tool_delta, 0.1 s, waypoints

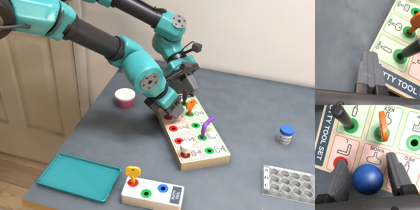R 64 607 817, 44 82 37, 64 0 -77, 54. L 139 621 939, 47 58 -67, -82 0 -57, 0. Camera 673, 2 59 80, 100 -4 0

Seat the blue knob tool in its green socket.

R500500500500499500500 L496501503500499500500
